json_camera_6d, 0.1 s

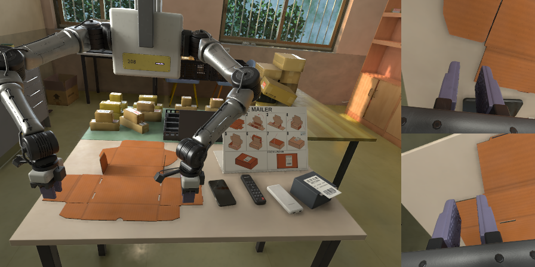R -480 188 789, -9 89 46, 2 -46 89, 24. L -43 212 828, -9 88 46, -14 -47 87, 24. Base. Camera 1436, 9 -89 -45
{"right": {"position": [-0.480, 0.188, 0.789], "rotation": [-0.996, -0.088, -0.018, 0.025, -0.455, 0.890], "gripper": 0.024}, "left": {"position": [-0.043, 0.212, 0.828], "rotation": [-0.986, -0.015, -0.164, -0.138, -0.469, 0.873], "gripper": 0.024}, "base": [0.000, 0.000, 0.000]}

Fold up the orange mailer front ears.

{"right": {"position": [-0.486, 0.232, 0.805], "rotation": [-0.996, -0.090, -0.019, 0.024, -0.450, 0.893], "gripper": 0.024}, "left": {"position": [-0.047, 0.256, 0.843], "rotation": [-0.987, -0.013, -0.162, -0.137, -0.464, 0.875], "gripper": 0.024}, "base": [0.000, 0.000, 0.000]}
